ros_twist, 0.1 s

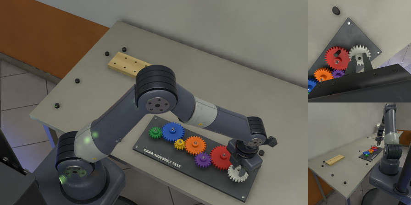R 331 -432 69, 0 -1 -100, -49 -87 0, 21. Base. Camera -330 -480 1177, 54 30 -78, 49 -87 0

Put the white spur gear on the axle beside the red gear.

twist: {linear: {x: 0.001, y: -0.002, z: -0.030}, angular: {x: 0.00, y: 0.00, z: 0.00}}
gripper: {position: 0.000}
cmd_vel: {linear: {x: 0.000, y: 0.000}, angular: {z: 0.00}}
